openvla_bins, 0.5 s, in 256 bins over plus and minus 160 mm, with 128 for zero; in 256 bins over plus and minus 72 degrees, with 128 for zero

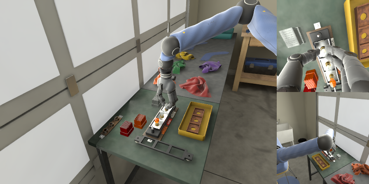R 164 72 1015, 9 86 51, 67 32 -67, 12, tips 0 -18 176, 15 15 177, -15 18 177. Base. Camera 1465, -9 -86 -51

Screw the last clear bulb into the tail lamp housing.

128 128 128 130 151 141 0 128 128 128 128 128 128 128 128 128 128 128 128
